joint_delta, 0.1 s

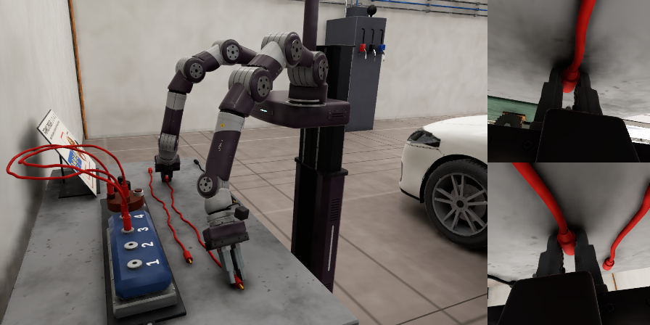R joints -12 73 28 65 -58 41 -20, 445 -232 18, -4 -57 -82, 100 -8 1, 16. L joints 27 70 40 47 -78 33 -40, 425 511 18, -5 57 -82, -99 -10 -1, 17. Torso joints 870. Base. Camera 686 1167 510, -37 -88 -29, -92 38 2

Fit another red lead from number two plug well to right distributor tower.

R500500500500500500500484 L500500500500500500500483 B500500500
